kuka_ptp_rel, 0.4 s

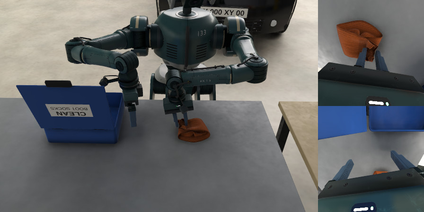R joints 100 44 -85 96 -82 100 129, 479 -211 154, 1 0 -100, -97 -23 -1, 110. L joints 92 6 -94 91 92 -96 -91, 401 -23 46, -2 16 -99, 7 -98 -16, 26. Torso joints 307. Base. Camera 1330 -73 831, -80 -3 -60, -3 100 -1

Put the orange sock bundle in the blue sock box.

L: PTP_REL {A1 0.60, A2 -0.23, A3 0.60, A4 -0.20, A5 0.61, A6 -0.66, A7 0.02}
